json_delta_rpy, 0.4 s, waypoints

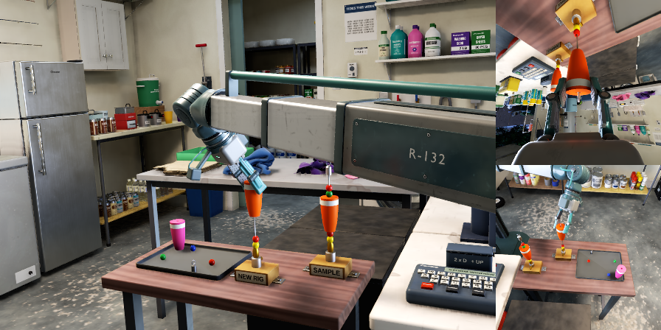R 652 -449 1004, -29 -50 -82, 86 -50 0, 39. Camera 169 520 1229, 45 -88 -16, -89 -45 -5

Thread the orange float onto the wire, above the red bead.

{"arm": {"position": {"x": 0.1, "y": -0.1, "z": -48.4}, "grip": 0.61}}
